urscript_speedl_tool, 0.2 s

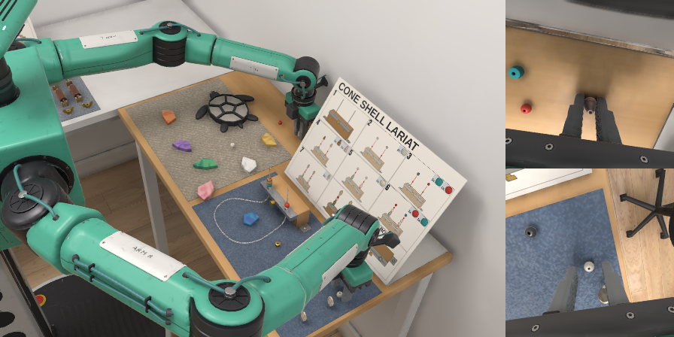R 201 995 645, 0 100 -1, 43 0 -90, 32. L 147 1015 1187, 0 100 0, 51 0 -86, 15. Base. Camera 1025, 1 70 72, 100 -1 0

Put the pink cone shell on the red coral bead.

speedl(in_tool([0.000, 0.000, 0.000, 0.00, 0.00, 0.00]), a=5) # right
rq_move(182) # right
speedl(in_tool([-0.009, 0.001, -0.066, 0.00, 0.00, 0.00]), a=5) # left
rq_move(254) # left
set_base([0.000, 0.000, 0.00])
